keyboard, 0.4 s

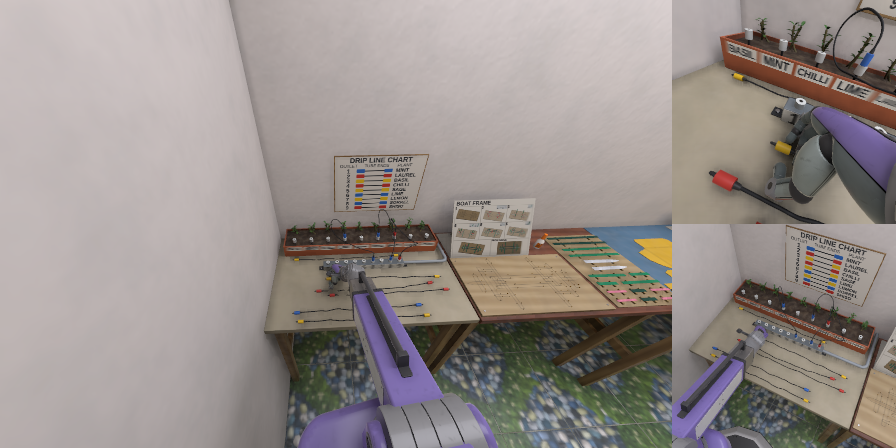R -31 891 637, -41 91 -8, -6 6 100, 15, tips 17 23 104, 17 71 106, 6 36 87, -8 31 78, -18 32 70. Base. Camera 893, 0 64 76, 100 0 0

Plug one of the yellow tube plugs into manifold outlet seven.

> a1 f4 x3 thumb 0 3 0 index 0 -4 0
